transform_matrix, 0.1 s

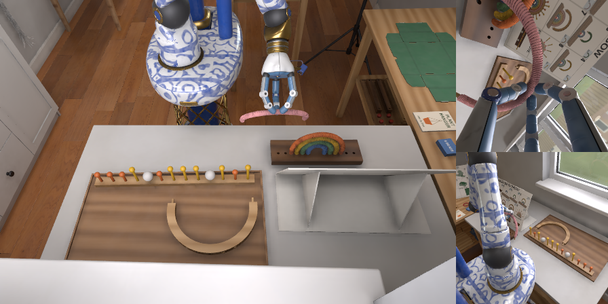R 347 315 228, 76 2 -65, 65 2 76, 14, tips 0 -18 147, 12 6 145, -12 6 145. Base. Camera 939 229 836, -59 -6 -81, -4 100 -4
matrix: -0.023 0.652 0.758 0.347 1.000 0.015 0.017 0.315 -0.001 0.758 -0.652 0.228; gripper: 0.014; thumb: 0.000 -0.018 0.147; index: 0.012 0.006 0.145; middle: -0.012 0.006 0.145
base: 0.000 0.000 0.000

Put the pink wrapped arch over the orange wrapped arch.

matrix: -0.024 0.514 0.858 0.325 1.000 0.014 0.020 0.358 -0.002 0.858 -0.514 0.223; gripper: 0.000; thumb: 0.000 -0.004 0.140; index: 0.007 -0.002 0.141; middle: -0.007 -0.002 0.141
